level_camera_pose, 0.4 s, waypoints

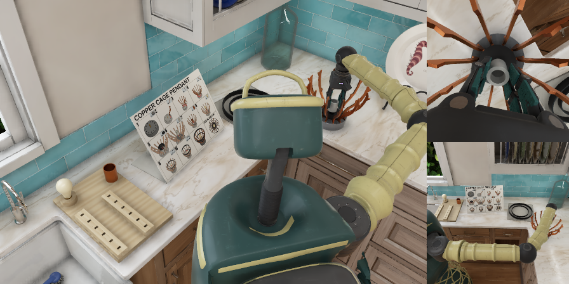R 562 1032 1442, 0 100 -1, -99 0 11, 37. Base. Camera 1143, 1 66 75, 100 -1 0
R640758611500600499401500511037 B500500500

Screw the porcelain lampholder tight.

R640758610500600499402500520027
